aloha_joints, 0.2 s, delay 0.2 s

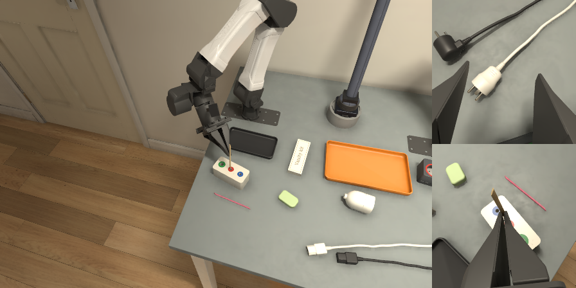R joints -40 -18 144 45 40 100, 317 -307 113, 56 53 -63, 69 -72 1, 3. L joints -43 -32 147 43 51 109, 308 340 117, 64 -26 -72, -53 -84 -16, 75. Camera 748 -175 744, -57 -22 -80, -30 95 -5
[-0.746, -0.554, 2.565, 0.748, 0.894, 1.906, 1.00, -0.696, -0.309, 2.514, 0.791, 0.691, 1.747, 0.03]

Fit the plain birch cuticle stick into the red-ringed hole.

[-0.746, -0.554, 2.565, 0.748, 0.894, 1.906, 1.00, -0.696, -0.299, 2.537, 0.761, 0.690, 1.749, 0.00]
